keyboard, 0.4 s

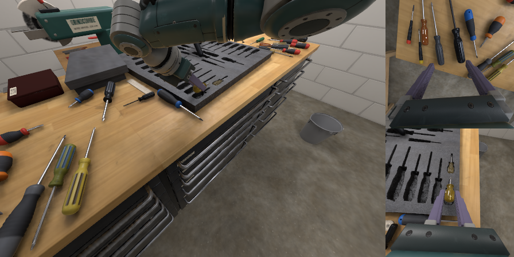R 16 215 366, 48 71 51, 73 0 -68, 25. L -414 159 -68, -3 100 8, 38 -6 92, 80. Camera 283, 0 76 65, 100 0 0

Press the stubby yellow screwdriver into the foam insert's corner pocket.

R> a1 f20 s2 x6
